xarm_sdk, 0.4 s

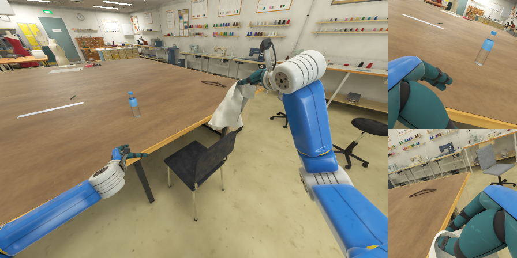R 651 -184 1251, 65 59 -48, 67 -74 0, 0, tips 17 40 123, 16 55 125, 6 45 63. L 563 273 967, 78 -38 -50, -44 -90 0, 96, tips 15 12 123, 21 -106 124, 4 -106 125. Base. Head 0 36. Camera 143 3 1402, 81 0 -59, 0 -100 0
right.set_servo_cartesian([650.6, -183.7, 1251.2, -179.5, -61.0, 41.7])
right.set_gripper_position(0)
right.move_thumb(16.9, 40.3, 122.9)
right.move_index(16.2, 55.2, 124.7)
right.move_middle(6.3, 44.8, 62.7)
left.set_servo_cartesian([563.1, 273.0, 967.4, 179.7, -59.9, -25.5])
left.set_gripper_position(850)
left.move_thumb(15.1, 12.0, 123.1)
left.move_index(21.2, -105.6, 124.2)
left.move_middle(4.1, -106.2, 125.3)
base.move(0.0, 0.0, 0.0)
head.move(0.1, 36.1)

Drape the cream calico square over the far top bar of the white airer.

right.set_servo_cartesian([649.2, -183.9, 1252.4, -179.6, -61.1, 41.7])
right.move_thumb(17.0, 52.3, 117.9)
right.move_index(19.3, 41.2, 118.7)
right.move_middle(6.2, 44.8, 62.8)
left.set_servo_cartesian([561.8, 272.6, 968.6, 179.8, -59.9, -25.6])
base.move(-18.2, -47.7, -14.3)
